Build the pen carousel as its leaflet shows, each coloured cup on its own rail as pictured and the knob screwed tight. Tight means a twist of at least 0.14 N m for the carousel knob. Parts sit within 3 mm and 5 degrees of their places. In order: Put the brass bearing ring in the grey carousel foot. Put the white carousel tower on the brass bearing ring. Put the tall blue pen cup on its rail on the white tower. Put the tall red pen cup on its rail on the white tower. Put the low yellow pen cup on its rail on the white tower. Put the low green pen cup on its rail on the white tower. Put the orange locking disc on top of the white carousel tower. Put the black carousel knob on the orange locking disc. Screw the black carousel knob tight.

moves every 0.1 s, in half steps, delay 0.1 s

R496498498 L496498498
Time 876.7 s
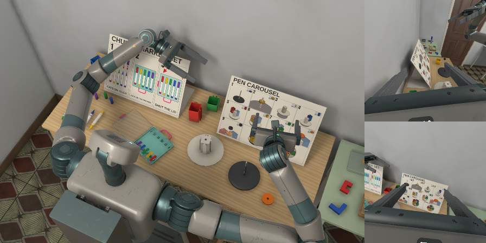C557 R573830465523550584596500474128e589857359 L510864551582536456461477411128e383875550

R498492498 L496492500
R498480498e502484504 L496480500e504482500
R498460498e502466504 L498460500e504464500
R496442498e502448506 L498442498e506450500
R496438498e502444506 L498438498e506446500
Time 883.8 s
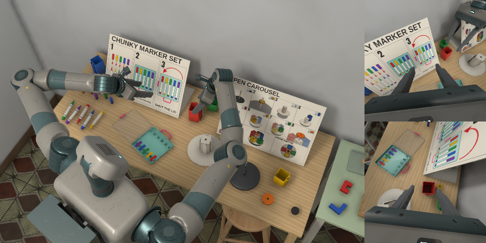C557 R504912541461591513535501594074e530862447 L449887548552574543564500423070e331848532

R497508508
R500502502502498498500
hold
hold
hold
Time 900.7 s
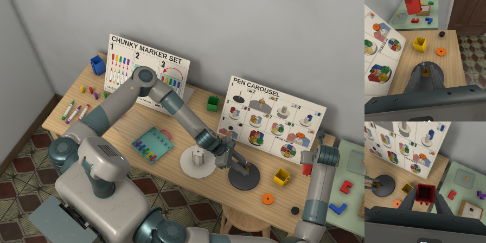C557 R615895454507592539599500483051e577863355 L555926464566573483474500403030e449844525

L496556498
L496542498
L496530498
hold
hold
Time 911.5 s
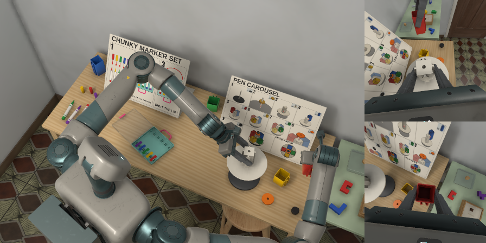C557 R615895454507592539599500483051e577863355 L556899464563577486478500402052e450821523

hold
hold
hold
hold
hold
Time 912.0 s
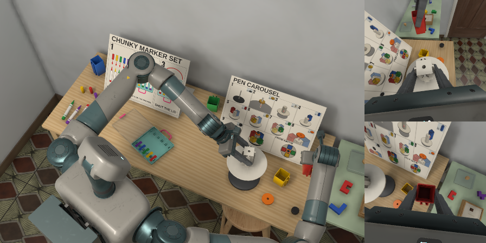C557 R615895454507592539599500483051e577863355 L556898464563577486479500402052e450821523

L498498500
L500500500
L504502498
L502502500
L502502504
L498502506
L493502508
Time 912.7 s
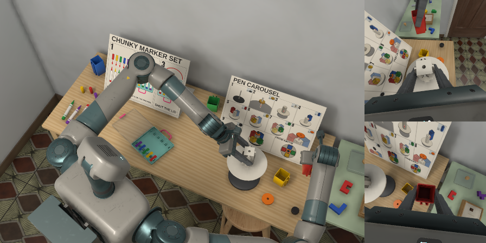C557 R615895454507592539599500483051e577863355 L557898464562577486478500402052e451821523

L492502503
L490502499
L490502495
L493502491
L499500492
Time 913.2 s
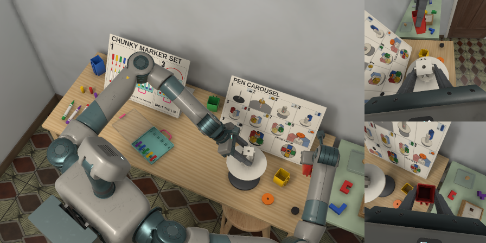C557 R615895454507592539599500483051e577863355 L556899464563576486478500402052e450822524

L501498492
L504496494
L504496496
L502496500
L498496500
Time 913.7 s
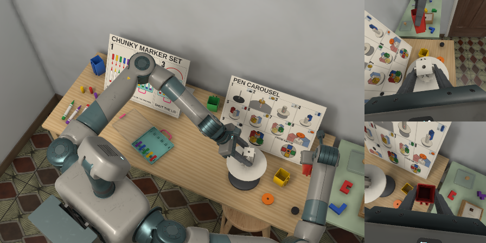C557 R615895454507592539599500483051e577863355 L556899464562577487479501402052e451821523

hold
hold
L498496500
hold
hold
L498518500
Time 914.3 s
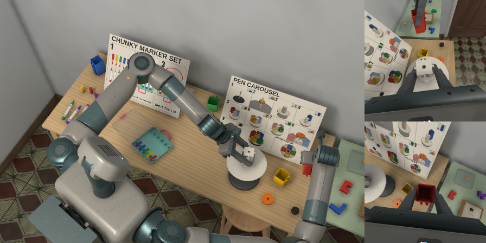C557 R615895454507592539599500483051e577863355 L556899464562577486479500402052e450822523

L498542500e508534499
L498564500e510552499
L498570500e508554499
L498572498e510558497
L498570498
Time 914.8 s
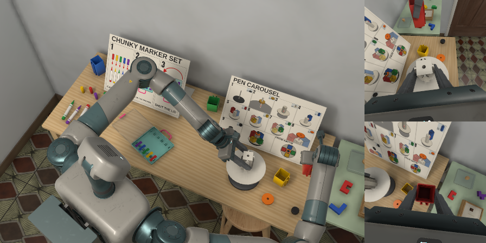C557 R615895454507592539599500483051e577863355 L556910464563577486479500402052e451828524

L498568498
L498566498
L498554498
L500536500
L500518500
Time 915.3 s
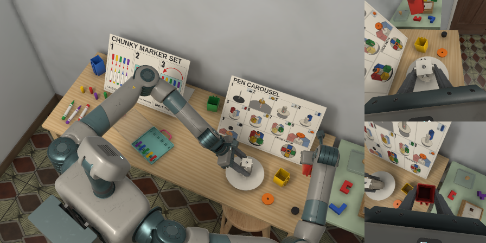C557 R615895454507592539599500483051e577863355 L556924464563576486478500402052e452841523

hold
hold
hold
L498498500500500500500
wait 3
L498498500500500500518
hold
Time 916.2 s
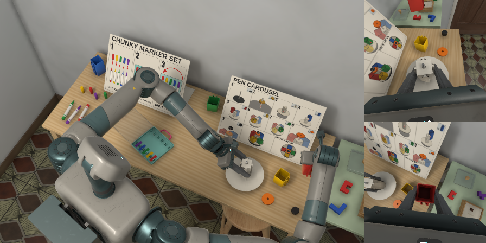C557 R615895454507592539599500483051e577863355 L556925464563576486479500402052e452843523

hold
hold
hold
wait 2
L482476503
L468452506
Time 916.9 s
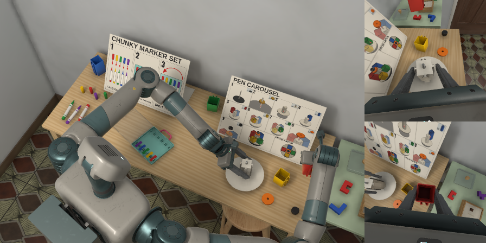C557 R615895454507592539599500483051e577863355 L556925464563576486479500402070e452843523

L453430509e470448526
Re500502506 L445426512e464440527
L434428525502494502500e454438531
Re500502506 L423436544502486504500e441448538
L409452566502478506500e427458543
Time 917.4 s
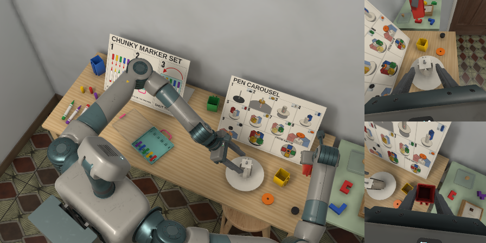C557 R615895454507592539599500483051e577863355 L548913466563576487479500402070e445834529

L400464581499472508500e412468548
L393476590499472508500e404476547
L391478594500474506500e392478546
L391478594500476506500e391476540
L389480592500478506500e385478536
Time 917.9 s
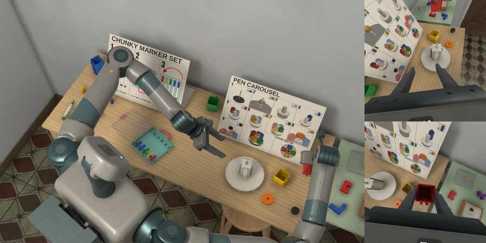C557 R615895454507592539599500483051e577862355 L528905483561579498497500400070e426827538

L389480592500480506500e382478529
L389482592500482506500e376480525
L389482592500482506500e366480522
L389482590500484504504e367484512
L389482590500484504500e363486506
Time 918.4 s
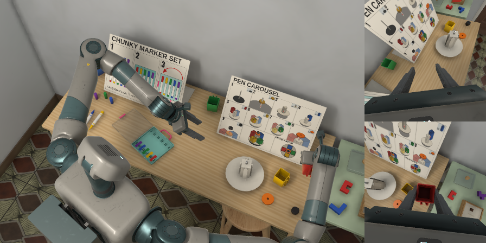C557 R615895454507592539599500483051e577863355 L505901502558581507512500401070e400822545

L389482588500484504497e364486498
L389482590500484504500e358490492
L391484590500486504500e363498484
L389486590500488504500e363504476
L391486590500488504500e368506470
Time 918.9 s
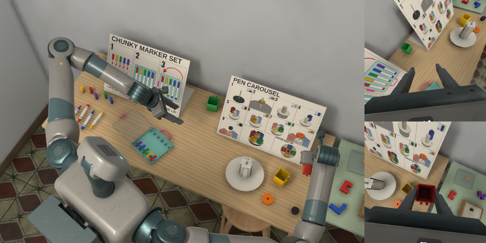C557 R615895454507592539599500483051e577863355 L482898521555582513523500403071e369820545

L391486590498488504500e370512464
L391486590498488504500e379516459
L391486590500488504500e383522455
L391488588500488504504e395528454
L391490588500488502500e399530451
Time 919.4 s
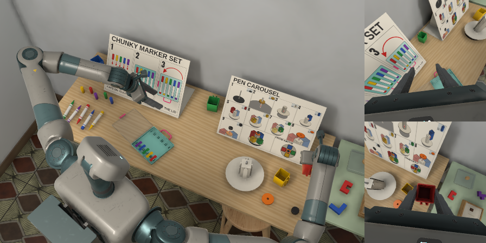C557 R615895454507592539599500483051e577863355 L459895541552584516531499405071e341823537

L391490590500488502497
L391492590500490502500
L393492592500490504500
L393494592500490504500
L393496592500490504500
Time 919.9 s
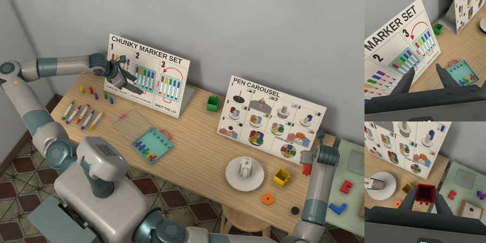C557 R615895454507592539599500483051e577863355 L437893560550585520538499407072e321830526

L393498592500490502500
L395500593500490502504
L395502593500490502500
L395504593500492502497
L397508595500492502500
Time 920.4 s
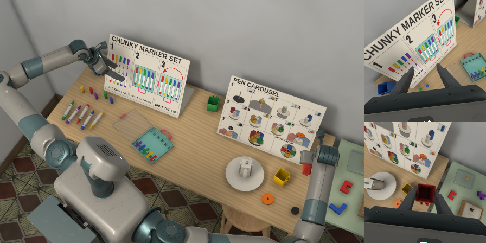C557 R615895454507592539599500483051e577863355 L415893580547585522544499410076e311836519

L399512595500492504500
L401518597502492504500
L404522599502492502500
L408534600502492502500
L417544598500492502500
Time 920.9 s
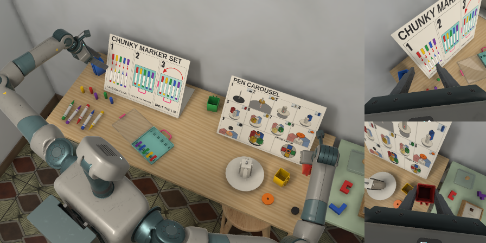C557 R615895454507592539599500483051e577863355 L394897601545586524548499413073e310836518

Re500502504 L433558589e545484539
L452568579502494502500e553484544
L476564560
L491558541
L502544522502498502500
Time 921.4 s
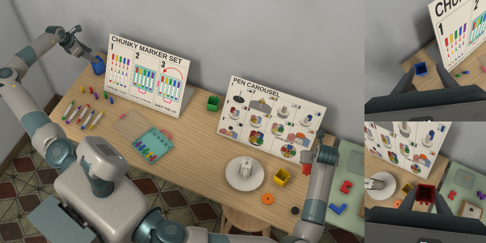C557 R615895455507592539599500483051e577863355 L381909619543587525552499414073e319834525

L505528510
L504512502
L502504498
hold
hold
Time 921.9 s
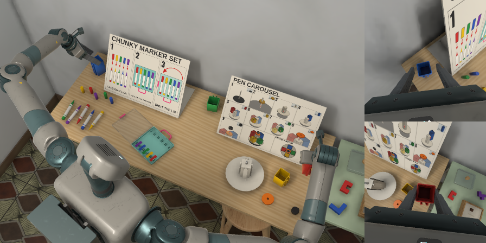C557 R615895455507592539599500483051e577863355 L381916622543587526553500415073e323834528

hold
hold
hold
L502494496
hold
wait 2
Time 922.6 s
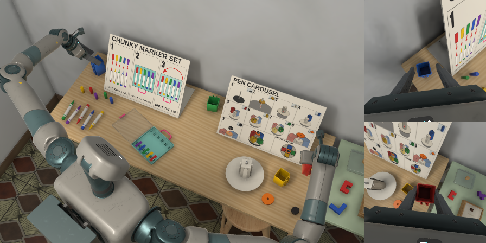C557 R615895454507592539599500483051e577863355 L381915622542587526553500415073e323834528

L500520504500490500500
L501542512500482500500
L505558514500482500500
L507560513
L507556509
L508548505502498500500
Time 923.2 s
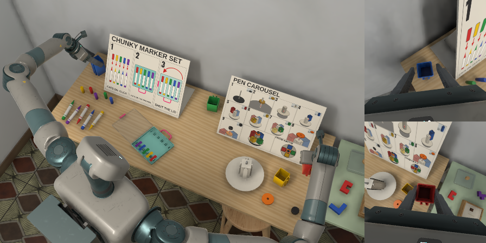C557 R615895454507592539599500483051e577863355 L382924625540587529560499420073e326836530

L506530502
hold
L502500498
hold
L498498496500500500460
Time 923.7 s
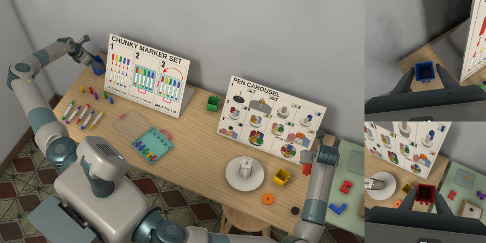C557 R615895454507592539599500483051e577863355 L383930626540587530560500420073e329838532

L498498496500500500460
L500496498500500500460
L500496498500500500490
L500496498500500500490
L500496498500500500490
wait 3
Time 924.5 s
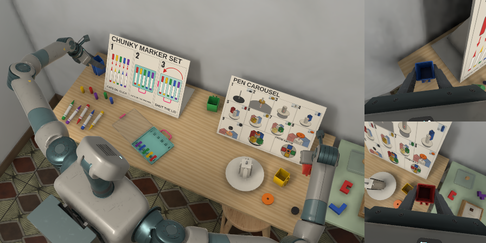C557 R615895454507592539599500483051e577863355 L383930626540587530560500420051e329838532

hold
L498468494
L495436492
L487400481
L482378471500502500500
L483368459
L492366451500504500500
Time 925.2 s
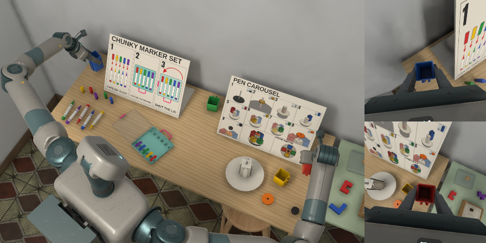C557 R615895455507592539599500483051e577863355 L382917623540587530560500420051e322835527

L506370442500504500500
L521376435500506500500
L535382428498506500500
L548390423498508500500
L560398416498508500500
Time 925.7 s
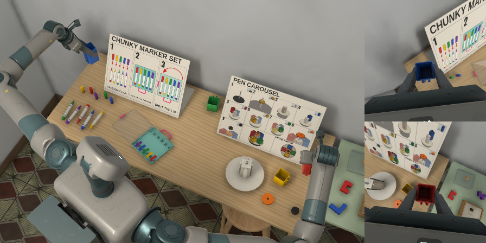C557 R615895454507592539599500483051e577863355 L383891612541587529558501419051e312835519

L573408413500508500500
L583420410500510500500
L589428410498510500500
L595438409498510500500
L599446407498510500500
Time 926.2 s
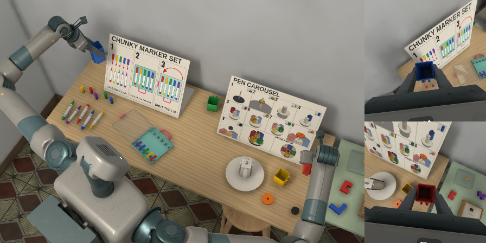C557 R615895454507592539599500483051e577863355 L398873595542587527554501416051e311834518

L603454407498510500500
L605460407498512500500
L607466408498512498500e544460531
L609472408500512498500
L609476410500512498500
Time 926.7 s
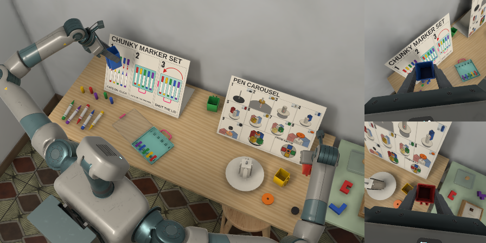C557 R615895454507592539599500483051e577863355 L419863576543587524547500412051e317829523

L609480410500512500500
L611484410498512500500
L613488410498512500500
L613492412498512498500e585450538
L613494412500512498500
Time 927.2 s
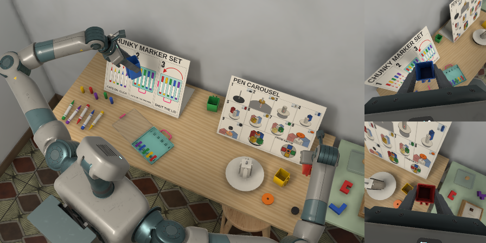C557 R615895454507592539599500483051e577863355 L443860558545587520540500408051e330819531

L611496412500512498500
L611500412500512500500
L611504414500512500500e614454530
L613508414500512498500e619456525
L613510414500514498500e623462521
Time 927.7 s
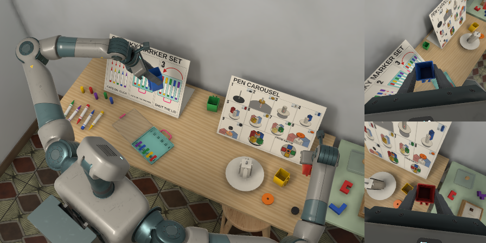C557 R615895454507592539599500483051e577863355 L467860540546587516533500405051e351809538

L611510414500514498500e627468515
L611512414500514498500e632474512
L611516414500514498500e634478506
L611520414500514498500e636484500
L610522416498514498500e635490494
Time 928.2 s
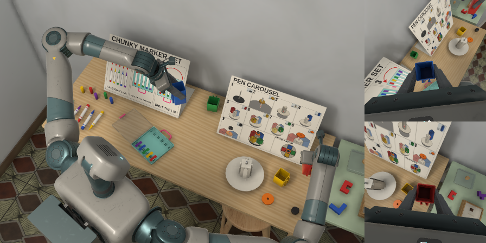C557 R615895454507592539599500483051e577863355 L491863522548587512523501403051e377801541

L608524416498514498500
L608526416500514498500
L606528416500516498500
L606530418500516498500e632512472
L604534415500516500500e629516467
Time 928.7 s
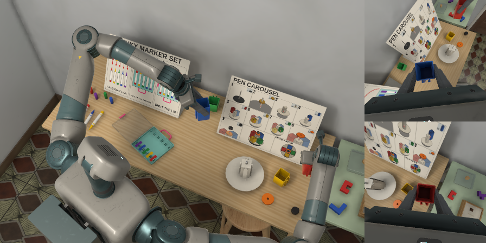C557 R615895454507592539599500483051e577863355 L514868505549587507513500401051e406800539

L604536417500516498500e625522463
L602538415500516498500e621528459
L602540417500518498500e618534454
L602542417500518498500e614538450
L600546419500518498500e610544446
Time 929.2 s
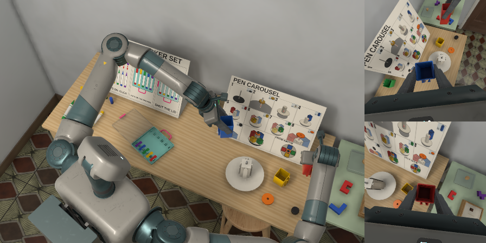C557 R615895454507592539599500483051e577863355 L537877487549587501501500400051e432804531

L598550417500518498500e607548442
L594550419500518498500
L586550424500518498500
L577546433500518498500
L562540444500514498500
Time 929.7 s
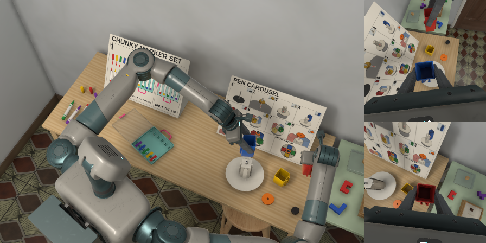C557 R615895454507592539599500483051e577863355 L558887470548587494488500401051e454813518

L547534457500512498500
L528528474
L513522487
L502514496
L498508498
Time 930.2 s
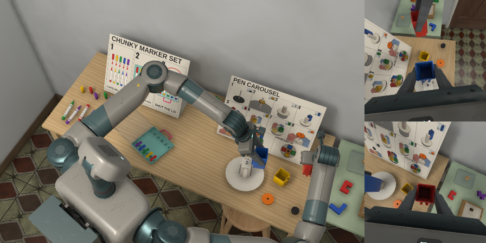C557 R615895454507592539599500483051e577863355 L568895461548587490480500402051e463820511

hold
hold
hold
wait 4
L494498502
L494498504
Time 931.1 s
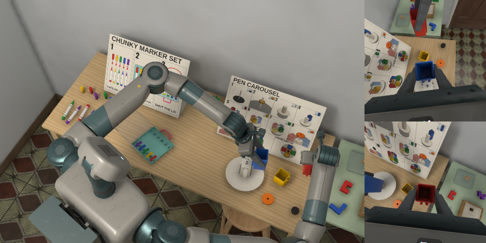C557 R615895454507592539599500483051e577863355 L568897461548587490480500402051e464821511

hold
hold
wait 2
L498500500
L498502500500502498500
L498506500
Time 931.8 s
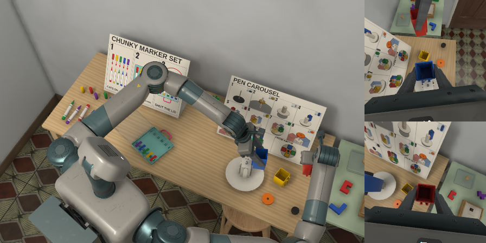C557 R615895454507592539599500483051e577863355 L568897461548587490480500402051e463821511

L498508502
L498510502498502500500
L498510500
L498510500
L498508498
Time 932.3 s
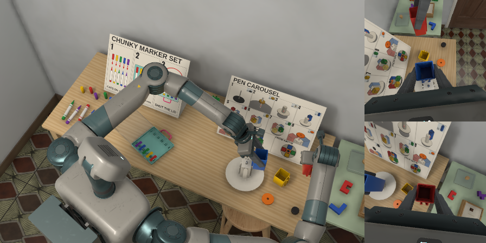C557 R615895454507592539599500483051e577863355 L568899461549587489478500402051e463823512

L496508500
L496508500
L496508500
hold
hold
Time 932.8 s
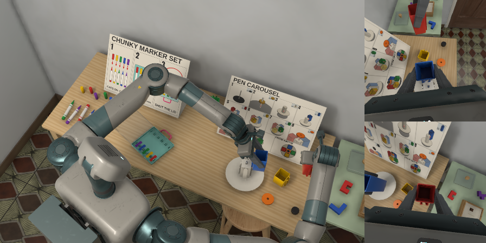C557 R615895454507592539599500483051e577863355 L568901461549587489478500402051e464825512

hold
L496516500
L496534500
L496552500e508532495
L498558500e511536493
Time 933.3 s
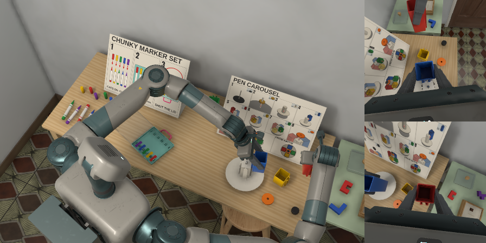C557 R615895454507592539599500483051e577863355 L568905461549587489478500402051e464827512

L496560500e513538491
L496560500
L496556500
L498550500
L498538500
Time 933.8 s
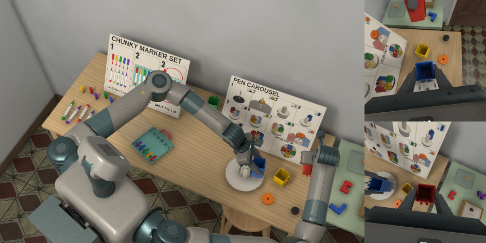C557 R615895454507592539599500483051e577862355 L568918461549587489478499402051e465834511

L496526500
hold
L496504500
hold
hold
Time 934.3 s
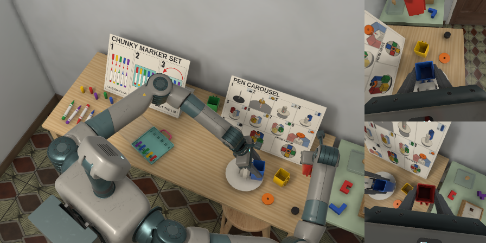C557 R615895454507592539599500483051e577862355 L568923461549587489478500402051e465838510

L498498500500500500518
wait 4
L496498500
hold
hold
L496470500
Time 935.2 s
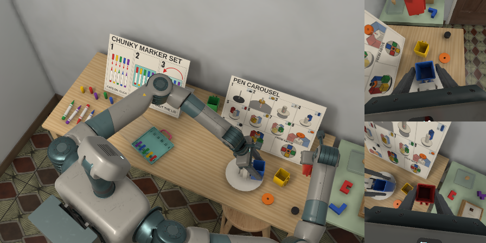C557 R615895454507592539599500483051e577862355 L568923461549587489478499402069e466838510

R494492502 L496442500
R477472508 L492414503500500498500
R455448517 L483402509
R426430531500502500500 L466396526500500496500e466436532
R403424541 L449394540e444430546
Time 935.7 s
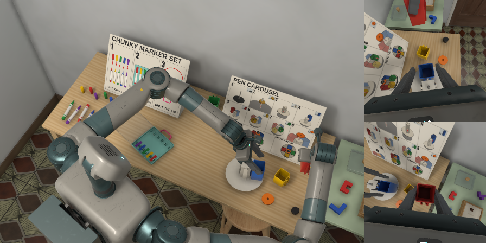C557 R611891456507592539599500483051e577861356 L567910462549586489478500402069e464831512

R384436548 L432400557498500494500e428438559
R372452553500502500500 L421410564498500494503e413448566
R368476554 L415422570498500494500e401456569
R366494556 L408432574498500494493
R370516555500502502500 L404444579
